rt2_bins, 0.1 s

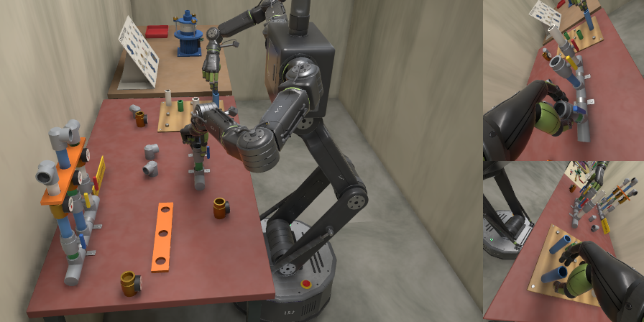R 271 -479 886, 0 0 -100, 19 98 0, 41, tips 15 20 125, 24 75 125, 6 76 125, -10 40 66, -21 39 59. L 356 112 913, -1 -1 -100, -42 91 0, 33, tips 16 -24 124, 24 -72 125, 6 -73 125, -10 -43 56, -22 -42 51. Base. Camera 352 1321 1702, -10 -82 -57, -99 10 2

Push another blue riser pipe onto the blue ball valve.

0 128 128 126 128 128 128 170 128 128 128 128 128 128 128 128 128 128 128 128 128 127 128 128 128 126 128 128 128 206 128 128 128 128 128 128 128 128 128 128 128 128 128 128 128 128 128 128
